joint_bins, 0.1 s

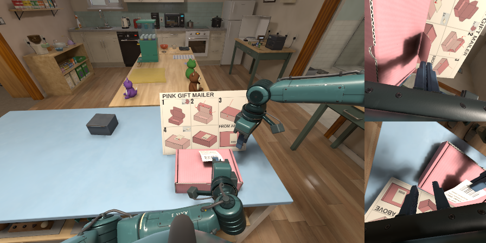R joints 109 41 -123 95 103 -69 3, 490 -224 180, 0 0 -100, -71 71 0, 30. L joints 30 -4 -79 97 -37 -89 -15, 431 -120 145, 93 -7 -37, 37 2 93, 0. Torso joints 445. Base. Head 0 39. Camera 115 0 584, 78 0 -63, 0 -100 0

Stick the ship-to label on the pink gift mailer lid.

128 128 128 128 128 128 128 70 126 128 126 124 126 130 132 0 128 128 128 128 128 128
